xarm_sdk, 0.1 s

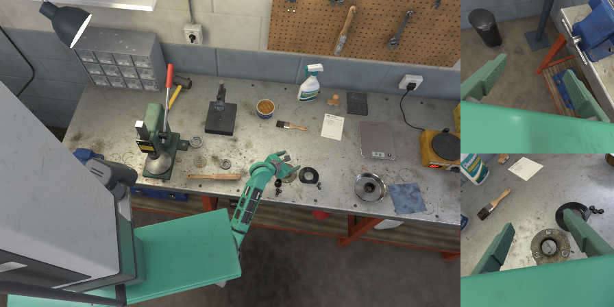R 411 -667 114, 36 -75 -55, -90 -43 1, 89. L 376 382 115, 61 43 -67, 57 -82 0, 104. Base. Camera -191 -256 1553, 44 -9 -90, -22 -97 -2
right.set_servo_cartesian([410.9, -666.8, 114.1, 179.1, -56.6, -63.7])
right.set_gripper_position(731)
left.set_servo_cartesian([376.2, 381.5, 115.0, -179.9, -48.2, 34.9])
left.set_gripper_position(850)
base.move(0.0, 0.0, 0.0)

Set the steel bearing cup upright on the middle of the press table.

right.set_servo_cartesian([439.8, -617.1, 113.2, 179.9, -56.5, -61.1])
left.set_servo_cartesian([376.2, 381.4, 115.0, -179.9, -48.2, 34.9])
base.move(0.1, -0.2, 0.0)
